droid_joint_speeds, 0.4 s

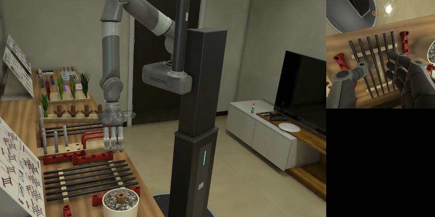R joints -65 49 16 127 -4 2 -61, 73 407 166, -18 9 -98, -73 65 20, 38, tips 0 -35 176, 30 27 178, 0 26 178, -30 27 178. Torso joints 948. Base. Camera -872 1225 846, 59 -72 -36, -75 -65 6

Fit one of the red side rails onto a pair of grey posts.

[-0.36, 0.23, 0.07, -0.42, -0.05, 0.10, 0.01, 0.80, 0.000, 0.018, 0.000, 0.000, 0.000, 0.000, 0.000, 0.000, 0.000, 0.000, 0.000, 0.000, 0.000, 0.000, 0.000, 0.000]
